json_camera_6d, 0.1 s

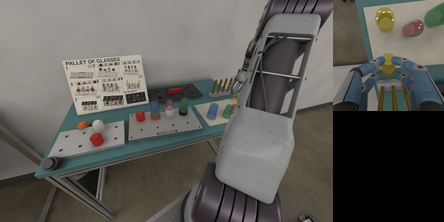R 442 -110 759, 0 77 64, -98 13 -16, 12, tips 19 -14 145, 18 14 145, -18 15 145, -18 -16 146. Base. Camera 467, 0 -77 -64
{"arm": {"position": [0.442, -0.110, 0.759], "rotation": [0.211, 0.623, -0.753, -0.978, 0.132, -0.164], "gripper": 0.012, "thumb": [0.019, -0.014, 0.145], "index": [0.018, 0.014, 0.145], "middle": [-0.018, 0.015, 0.145], "ring": [-0.018, -0.016, 0.146]}, "base": [0.000, 0.000, 0.000]}

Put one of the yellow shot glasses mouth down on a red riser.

{"arm": {"position": [0.430, -0.141, 0.729], "rotation": [0.211, 0.623, -0.753, -0.978, 0.132, -0.164], "gripper": 0.000, "thumb": [0.018, -0.002, 0.140], "index": [0.018, -0.005, 0.136], "middle": [-0.018, -0.005, 0.136], "ring": [-0.018, 0.006, 0.136]}, "base": [0.000, 0.000, 0.000]}
